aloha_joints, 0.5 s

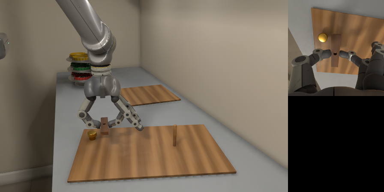R joints 59 51 18 101 -36 37 -20, 448 -393 69, 0 -1 -100, 97 -24 1, 20, tips 0 -25 158, 30 111 167, 0 18 160, -30 111 168. Torso joints 917. Base. Camera 277 -1125 434, 37 87 -33, 92 -39 -1
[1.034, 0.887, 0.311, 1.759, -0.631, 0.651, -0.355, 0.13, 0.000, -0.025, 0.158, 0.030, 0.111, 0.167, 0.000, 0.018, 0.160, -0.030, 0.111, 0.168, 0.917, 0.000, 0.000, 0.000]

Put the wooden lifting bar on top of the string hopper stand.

[0.870, 0.721, 0.324, 2.005, -0.608, 0.563, -0.156, 0.04, 0.000, -0.023, 0.158, 0.030, 0.111, 0.168, 0.000, 0.015, 0.159, -0.030, 0.117, 0.163, 0.917, 0.000, 0.000, 0.000]
